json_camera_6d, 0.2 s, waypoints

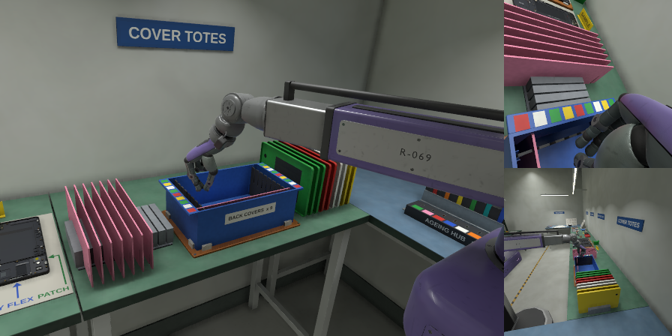R -125 46 893, 7 91 40, -94 -7 32, 3, tips 15 39 121, 23 57 122, 6 57 123, -8 32 77, -18 32 70. Base. Camera 539, 9 -92 -38
{"arm": {"position": [-0.125, 0.046, 0.893], "rotation": [-0.323, 0.402, -0.857, -0.944, -0.075, 0.321], "gripper": 0.003, "thumb": [0.015, 0.039, 0.121], "index": [0.023, 0.057, 0.122], "middle": [0.006, 0.057, 0.123], "ring": [-0.008, 0.032, 0.077], "little": [-0.018, 0.032, 0.070]}, "base": [0.000, 0.000, 0.000]}

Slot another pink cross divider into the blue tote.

{"arm": {"position": [-0.173, 0.045, 0.881], "rotation": [-0.072, 0.437, -0.897, -0.997, -0.032, 0.065], "gripper": 0.006, "thumb": [0.015, 0.037, 0.122], "index": [0.024, 0.059, 0.122], "middle": [0.006, 0.058, 0.123], "ring": [-0.008, 0.032, 0.078], "little": [-0.018, 0.032, 0.071]}, "base": [0.000, 0.000, 0.000]}
